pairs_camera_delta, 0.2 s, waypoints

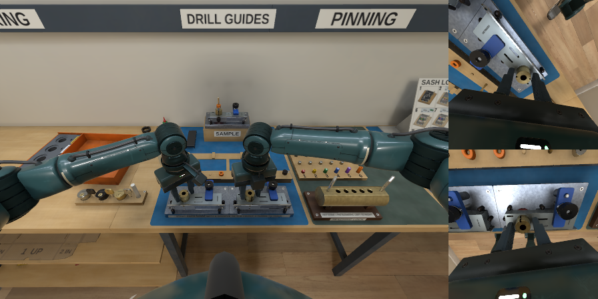R 78 133 561, 0 75 66, 98 -13 15, 38. L -121 132 560, 0 75 67, -80 40 -45, 37. Base. Head 0 41. Camera 547, 0 -75 -66

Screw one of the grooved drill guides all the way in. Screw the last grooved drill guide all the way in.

R: rotation rx=+0.0 ry=-21.7 rz=-19.0 | L: position x=+0 y=-1 z=+0 rotation rx=+0.1 ry=-21.3 rz=-19.4 | base forward=+0 left=+0 turn_left=+0.0 | head pan=-0.1 tilt=-0.2
